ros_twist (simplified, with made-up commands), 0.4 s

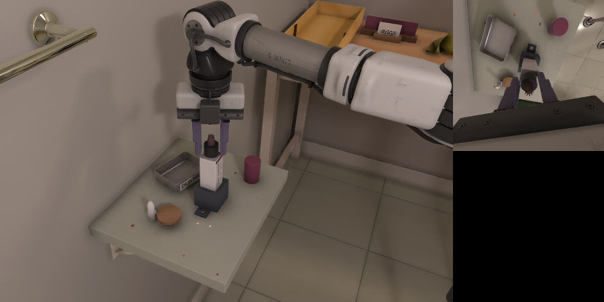R 704 -494 136, 0 0 -100, -84 54 0, 34. Camera 1015 13 571, -45 -66 -60, -83 55 2

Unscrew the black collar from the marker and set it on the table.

twist: {linear: {x: 0.000, y: 0.000, z: 0.000}, angular: {x: 0.01, y: 0.00, z: -2.21}}
gripper: {position: 0.034}
